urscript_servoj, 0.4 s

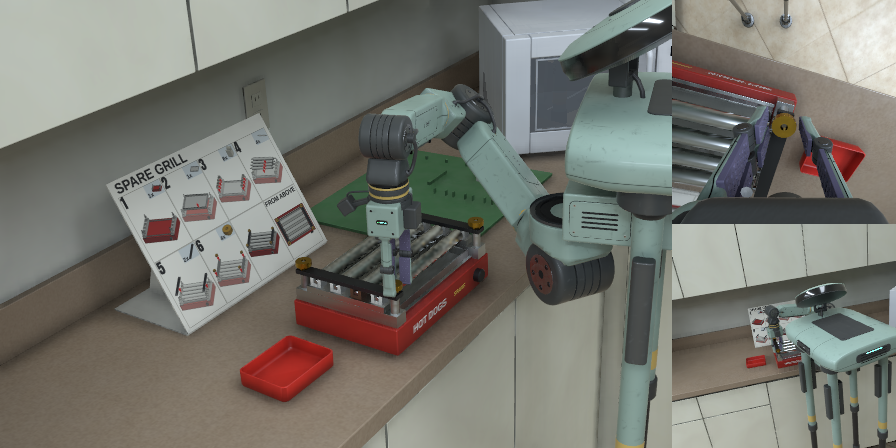R joints 48 116 -54 125 -48 100 89, 488 137 138, 0 0 -100, -1 100 0, 36. Torso joints 616. Base. Camera 32 1466 894, 35 -84 -42, -93 -35 -7
servoj([0.8309, 2.0210, -0.9503, 2.1810, -0.8393, 1.7498, 1.5604])
rq_move(179)
set_torso([0.616])
set_base([0.000, 0.000, 0.0000])

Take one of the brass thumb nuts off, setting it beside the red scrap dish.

servoj([0.8406, 2.0319, -0.9562, 2.1832, -0.8368, 1.7369, 2.3631])
set_torso([0.617])
